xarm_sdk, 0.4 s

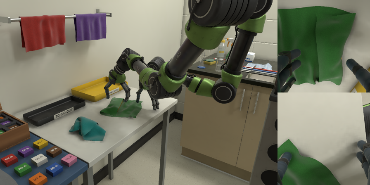R 526 -178 19, -6 0 -100, -98 21 6, 125, tips 0 -72 145, 12 71 147, -12 71 147. L 643 -68 63, 1 0 -100, 95 32 1, 86, tips 0 52 145, 12 -51 147, -12 -51 147. Base. Camera -88 822 549, 52 -77 -37, -83 -56 2
right.set_servo_cartesian([525.7, -178.4, 19.3, 176.6, -0.7, -102.0])
right.set_gripper_position(843)
right.move_thumb(0.0, -71.5, 145.4)
right.move_index(11.5, 70.7, 146.9)
right.move_middle(-11.5, 70.6, 146.6)
left.set_servo_cartesian([642.8, -67.9, 63.1, 179.5, 0.1, 108.9])
left.set_gripper_position(582)
left.move_thumb(0.0, 52.5, 145.2)
left.move_index(11.5, -51.1, 146.7)
left.move_middle(-11.5, -51.0, 146.7)
base.move(0.0, 0.0, 0.0)

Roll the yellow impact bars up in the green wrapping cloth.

right.set_servo_cartesian([525.4, -178.5, 18.1, 176.2, -0.8, -102.0])
right.set_gripper_position(841)
right.move_thumb(0.0, -71.6, 145.7)
right.move_index(11.5, 70.6, 147.0)
right.move_middle(-11.5, 69.8, 146.7)
left.set_servo_cartesian([548.2, -44.5, 61.0, 177.6, 0.4, 100.6])
left.set_gripper_position(652)
left.move_thumb(0.0, 58.5, 145.2)
left.move_index(11.5, -57.0, 146.7)
left.move_middle(-11.5, -56.9, 146.7)
base.move(-0.2, 0.0, 0.0)
